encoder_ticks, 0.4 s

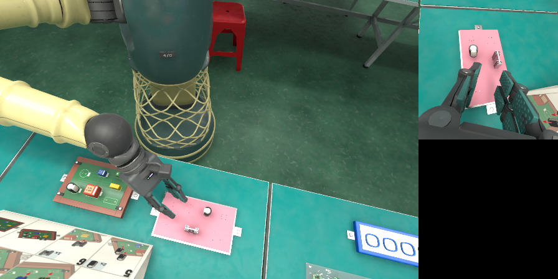R joints 115 41 67 117 85 44 33, 735 -4 874, 40 44 -80, 74 -67 0, 36. Torso joints 453. Camera 869 31 1429, -48 13 -87, 12 99 8
3356,2513,2811,3378,3010,2546,2421,36,453

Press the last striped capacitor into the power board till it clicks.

3241,2454,2922,3246,3285,2546,1908,36,453
